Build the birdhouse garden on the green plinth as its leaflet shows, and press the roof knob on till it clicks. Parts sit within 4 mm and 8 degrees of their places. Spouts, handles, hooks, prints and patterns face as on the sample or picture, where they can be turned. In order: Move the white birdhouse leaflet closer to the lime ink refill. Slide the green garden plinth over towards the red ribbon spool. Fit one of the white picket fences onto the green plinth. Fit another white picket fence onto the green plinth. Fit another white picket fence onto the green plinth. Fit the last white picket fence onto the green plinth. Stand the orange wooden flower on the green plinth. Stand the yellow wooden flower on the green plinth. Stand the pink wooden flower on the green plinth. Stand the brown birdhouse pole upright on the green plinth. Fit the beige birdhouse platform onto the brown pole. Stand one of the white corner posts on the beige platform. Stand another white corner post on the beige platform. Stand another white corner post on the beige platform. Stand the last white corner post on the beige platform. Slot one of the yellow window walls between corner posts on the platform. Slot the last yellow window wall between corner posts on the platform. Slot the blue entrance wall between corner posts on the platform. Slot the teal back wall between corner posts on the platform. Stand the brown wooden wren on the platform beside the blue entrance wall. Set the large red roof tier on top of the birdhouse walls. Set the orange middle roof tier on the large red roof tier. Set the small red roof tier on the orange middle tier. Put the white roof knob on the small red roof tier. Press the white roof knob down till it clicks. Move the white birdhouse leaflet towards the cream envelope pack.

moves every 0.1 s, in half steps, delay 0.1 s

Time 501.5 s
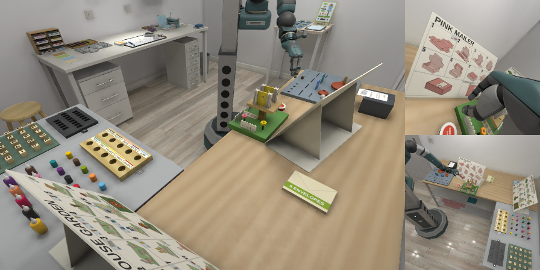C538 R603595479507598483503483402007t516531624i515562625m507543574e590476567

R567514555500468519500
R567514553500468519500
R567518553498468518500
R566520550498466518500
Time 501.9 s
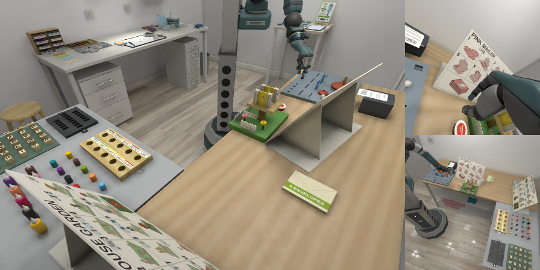C538 R616598491497598483529484405007t516531624i515562625m507543574e597474569

R564522550498466518500
R564522550497468516500
R563524551497468516500
R562524549497466516500
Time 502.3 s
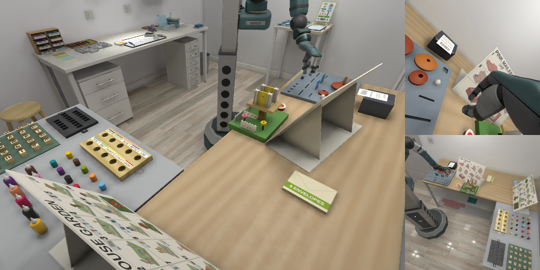C538 R629602501489597479552488416007t516531624i515562625m507543574e604475571

R562526549495466515500
R563526547495466515500
R560528548495466515500
R560528548495466515500
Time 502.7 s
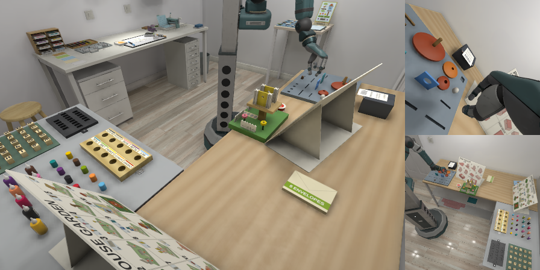C538 R641608511483594472573493432007t516531624i515562625m507543574e612477572

R561526546493466515500
R558526543494468513500
R552528542494472513500
R540528532495478509500
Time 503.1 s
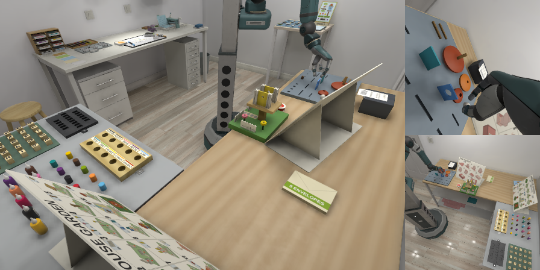C538 R652614519481591463587498451007t516531624i515562625m507543574e621481573

R525526520496486505500
R513520511
R506512506500496500500
R505504504
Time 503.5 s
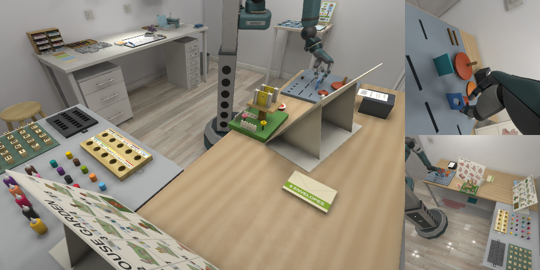C538 R655618522481590460590500457007t516531624i515562625m507543574e624484572

hold
R500500500500500500500
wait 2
R499502502
R499508502502502501500
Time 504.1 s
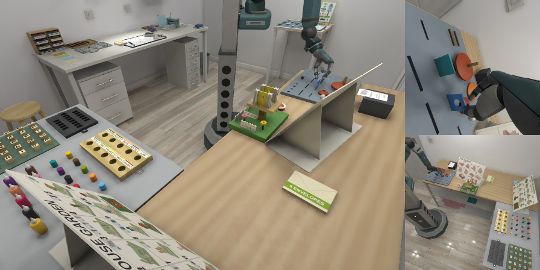C538 R656618522481590460590500457007t516531624i515562625m507543574e624485572

R499516502503502499500
R500518500
R500514500
R500508500
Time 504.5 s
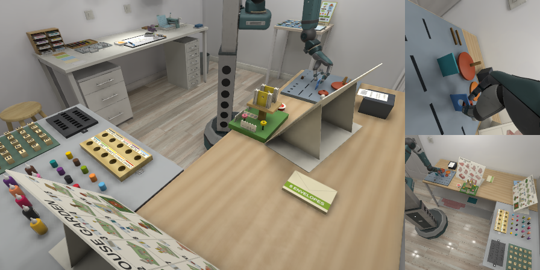C538 R656621522481590461590500456007t516531624i515562625m507543574e625487571

hold
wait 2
Rt500505500i501495500
hold
Rt499505500i500495500
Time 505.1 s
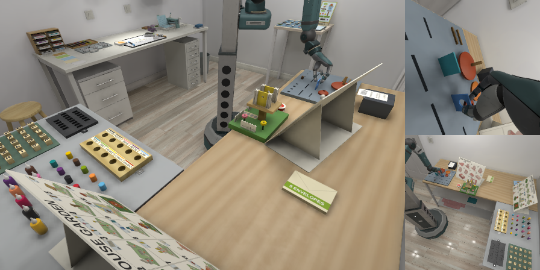C538 R656622522481590461590500456004t516533625i516560626m507543574e625488571

Rt499505500i500495500
Rt499505500i500495500
Rt500505500i501495500
Rt500501499i500497499
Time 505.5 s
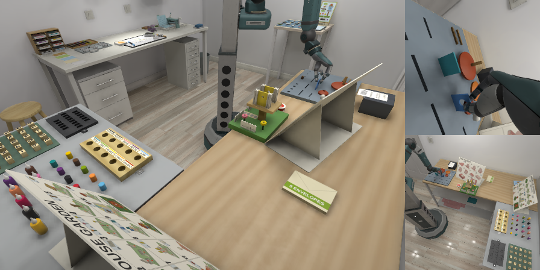C538 R656622522481590461590500456000t515538625i516555626m507543574e625488571

Rt501504498i501495498m500500499
Rm500500497
Rt501507499i501495499
Rt500506499m500500497
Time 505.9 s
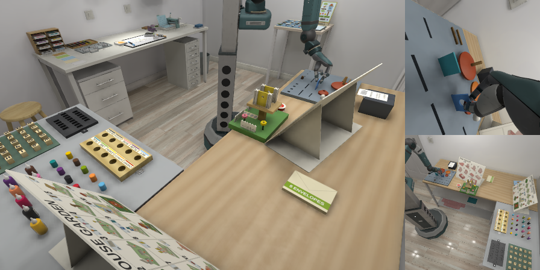C538 R656622522481590461590500456000t515538624i516554626m507543572e625488571

hold
Ri501494498m500500498
R500492500
R500480500
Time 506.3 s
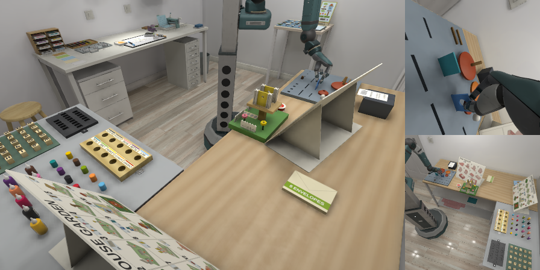C538 R656622522481590461590500456000t515539625i516554626m507543569e625487571

R500474500
R500474500
R500482500
R500490500
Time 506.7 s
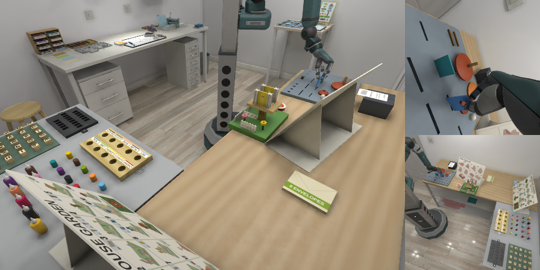C538 R656617522481590461590500456000t514539625i517554626m507543569e624483573

R500496500
hold
hold
hold
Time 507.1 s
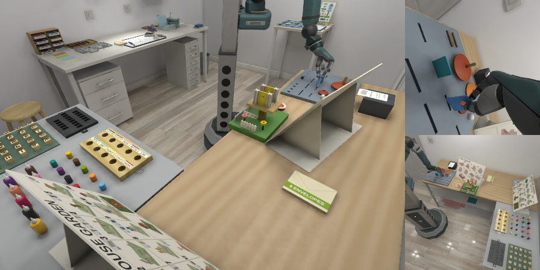C538 R656616522481590461590500456000t514539625i517554626m507543569e623482574

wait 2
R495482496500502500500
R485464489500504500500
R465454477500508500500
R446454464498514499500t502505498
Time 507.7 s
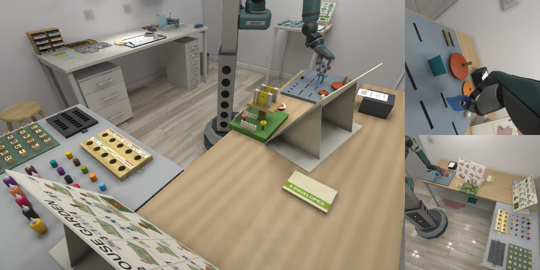C538 R652610520480590461589500454000t514539625i517554626m507543569e620478575

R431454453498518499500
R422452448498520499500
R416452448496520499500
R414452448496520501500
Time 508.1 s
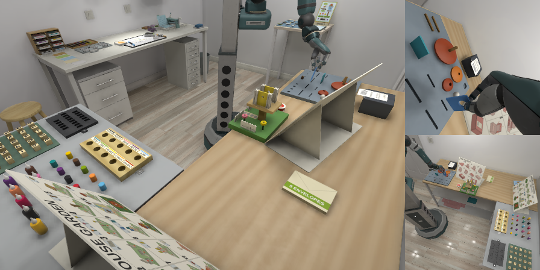C538 R637600510476590463581498442000t515540624i517552625m507543569e609471576

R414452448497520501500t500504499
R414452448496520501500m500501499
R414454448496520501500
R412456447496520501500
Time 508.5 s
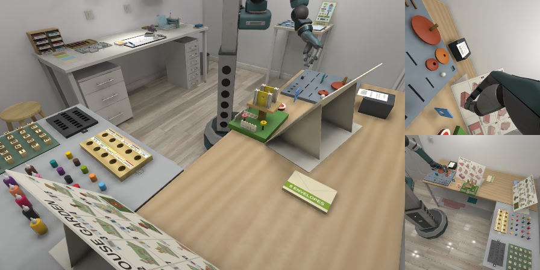C538 R619590499471589465572496431000t515541624i517552625m507544568e599466578

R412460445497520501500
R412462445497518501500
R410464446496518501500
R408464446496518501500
